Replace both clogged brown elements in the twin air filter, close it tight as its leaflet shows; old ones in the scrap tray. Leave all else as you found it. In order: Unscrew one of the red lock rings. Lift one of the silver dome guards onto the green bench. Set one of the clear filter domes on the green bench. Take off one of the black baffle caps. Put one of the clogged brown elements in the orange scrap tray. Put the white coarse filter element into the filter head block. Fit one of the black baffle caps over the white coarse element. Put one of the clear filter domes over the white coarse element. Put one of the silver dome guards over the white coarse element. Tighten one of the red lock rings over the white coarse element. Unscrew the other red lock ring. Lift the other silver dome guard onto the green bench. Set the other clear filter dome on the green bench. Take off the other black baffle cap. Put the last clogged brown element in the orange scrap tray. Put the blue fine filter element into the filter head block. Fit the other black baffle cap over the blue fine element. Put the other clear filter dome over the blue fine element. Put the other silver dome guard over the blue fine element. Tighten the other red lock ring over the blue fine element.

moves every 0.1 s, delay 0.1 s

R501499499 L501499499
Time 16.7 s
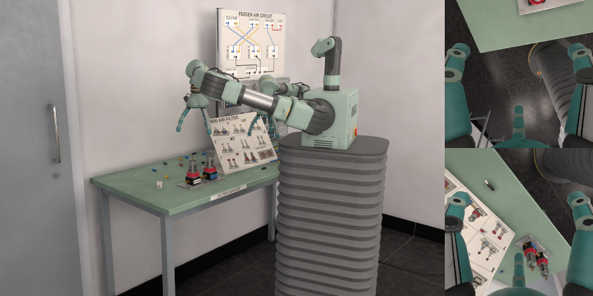C514 R551605763500600500459500409142t500418647i571541647m429541647e601562809 L472585687500600500541500591142t500582647i571459647m429459647e492534620

B503502498
B511507493
B521514485
B531521478
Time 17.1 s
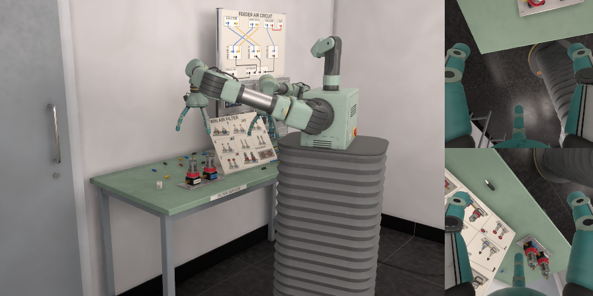C514 R550605764499600500457499410142t500418647i571541647m429541647e599563808 L469585689500600500543500590142t500582647i571459647m429459647e486535622

B540527472
B546530469
B549532466
B550532466
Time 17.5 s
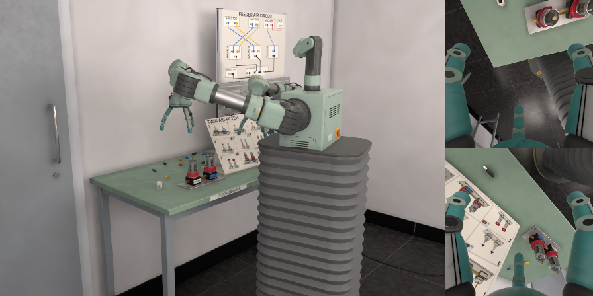C514 R534606765500600500449500414142t500418647i571541647m429541647e590563806 L448586698501600500551500586142t500582647i571459647m429459647e461535629

B547530467
B541527471
B534522477
B525516483
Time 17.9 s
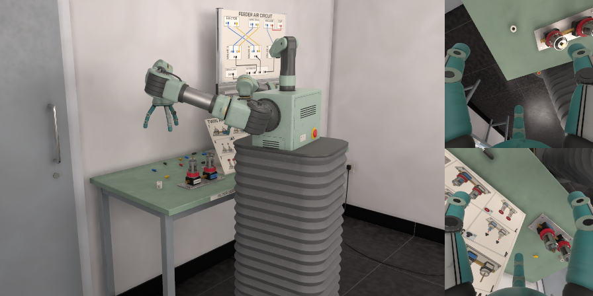C514 R524606768500600500443500418142t500418647i571541647m429541647e584563804 L432586708501600500557500582142t500582647i571459647m429459647e442534637

B513509491
hold
hold
hold
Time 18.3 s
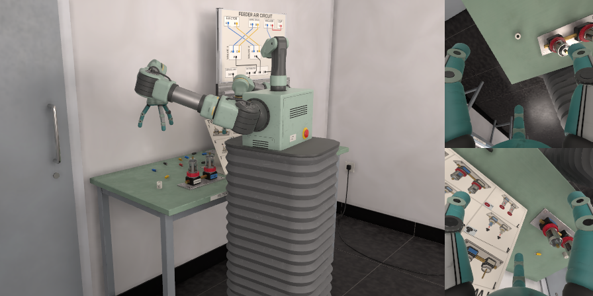C514 R521605769500600500441500419142t500418647i571541647m429541647e580562804 L428585711500600500559500581142t500582647i571459647m429459647e433534641

hold
hold
hold
hold
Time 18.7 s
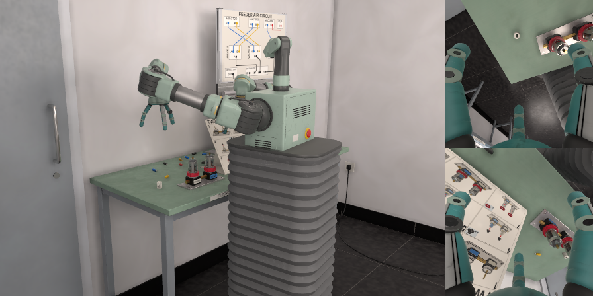C514 R521606770500600499441500419142t500418647i571541647m429541647e580563804 L428586711500600500559500581142t500582647i571459647m429459647e434534641

hold
hold
hold
hold
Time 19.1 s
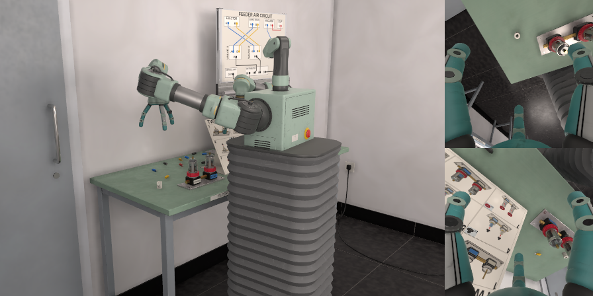C514 R521605769500600500441500419142t500418647i571541647m429541647e580563804 L428585711500600500559500581142t500582647i571459647m429459647e433534641

hold
R507498503500504500500 L505503500500506500500t500496500i496502500m504502500
R516496507500509500500 L511508502500513500500t500488500i489506500m511506500
R530493516500517500500 L520516505500525500500t500488500i490506500m510506500
